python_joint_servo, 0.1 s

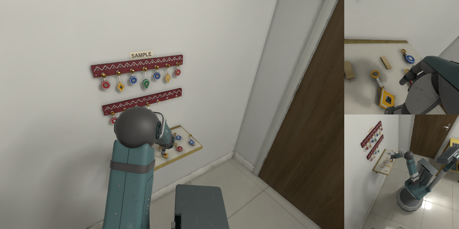R joints 96 27 113 1 21, 27 -569 857, 21 -9 -97, -39 -92 0, 33, tips 15 13 124, 15 80 125, 7 44 74. Torso joints 537. Base. Head -86 32. Camera -54 83 1511, 6 -85 -53, -100 -7 0
arm.servo_j([1.675, 0.473, 1.977, 0.011, 0.373])
arm.gripper.move(0.033)
arm.move_thumb(0.015, 0.013, 0.124)
arm.move_index(0.015, 0.080, 0.125)
arm.move_middle(0.007, 0.044, 0.074)
torso.move(0.537)
base.move(0.000, 0.000, 0.000)
head.move(-1.501, 0.555)

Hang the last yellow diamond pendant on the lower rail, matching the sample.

arm.servo_j([1.670, 0.501, 1.976, -0.016, 0.371])
arm.move_thumb(0.015, 0.014, 0.124)
head.move(-1.499, 0.555)
